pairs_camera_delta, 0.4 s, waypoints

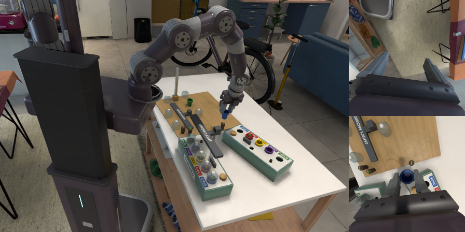R 258 -29 1183, -14 65 75, 95 -12 28, 38. L -687 -321 1244, -6 81 58, -97 -17 14, 94. Base. Camera 803, 6 -81 -58

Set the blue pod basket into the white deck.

R: position x=+75 y=+40 z=-28 rotation rx=-1.5 ry=+20.1 rz=+14.4 grip=-1 | L: position x=+1 y=+0 z=+0 rotation rx=+0.1 ry=+0.0 rz=+0.0
